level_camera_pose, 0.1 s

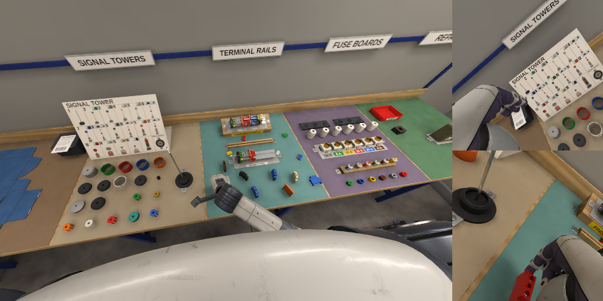R -47 660 248, -7 100 -2, -25 0 97, 29, tips 15 15 124, 15 75 125, 6 43 68, -10 40 61, -21 40 55. L -549 181 177, 0 100 0, 15 0 -99, 96, tips 15 12 123, 21 -106 124, 4 -106 125, -13 -107 122, -28 -104 102. Base. Head -9 54. Camera 703, 0 81 58, 100 0 0
R488665312493600498475500597029t500500500i500500500m500500500r500500500l500500500 L363545294500600500515500401096t500500500i500500500m500500500r500500500l500500500 B500500500 E500500

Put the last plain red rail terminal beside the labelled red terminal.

R491656315493600498475500597014t500513499i501488498m500500497r500501497l500500498 E501500
